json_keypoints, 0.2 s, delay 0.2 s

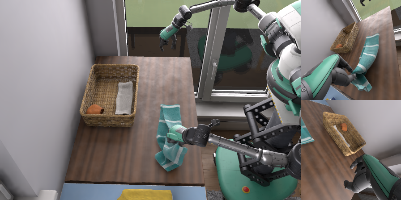R 589 -355 195, -4 -5 -100, 93 35 -5, 26, tips 15 18 124, 15 76 125, 7 43 74, -10 40 66, -21 39 60. L 555 266 163, 5 -5 -100, -64 76 -8, 0, tips 18 -38 124, 16 -54 126, 6 -45 63, -10 -43 56, -22 -42 51. Base. Camera 654 957 1141, 2 -69 -72, -100 -2 0
{"right": {"points": [593.4, -348.7, 314.9, 567.4, -363.2, 196.4, 610.5, -346.8, 193.9], "thumb": [15.3, 18.3, 124.1], "index": [14.7, 75.7, 125.0], "middle": [6.6, 43.3, 74.3], "ring": [-10.2, 39.9, 66.3], "little": [-21.2, 38.6, 60.1]}, "left": {"points": [548.8, 272.9, 283.1, 548.8, 274.1, 162.7, 561.6, 258.8, 164.2], "thumb": [17.9, -38.3, 124.2], "index": [16.2, -54.3, 125.7], "middle": [6.5, -45.0, 62.8], "ring": [-10.2, -43.0, 56.0], "little": [-21.9, -41.6, 50.6]}, "base": [0.0, 0.0, 0.000]}

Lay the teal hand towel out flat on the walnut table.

{"right": {"points": [614.6, -259.8, 278.5, 583.5, -293.2, 165.1, 626.1, -276.7, 158.0], "thumb": [15.2, 17.8, 124.1], "middle": [6.6, 43.4, 74.4], "ring": [-10.3, 39.8, 66.2], "little": [-20.9, 38.6, 60.1]}, "left": {"points": [549.1, 273.2, 282.8, 549.0, 274.3, 162.4, 561.9, 259.0, 163.9], "thumb": [17.7, -60.9, 114.4], "index": [20.7, -31.2, 115.0], "middle": [6.4, -44.7, 63.3], "ring": [-10.4, -42.8, 55.9], "little": [-21.3, -41.3, 51.1]}}
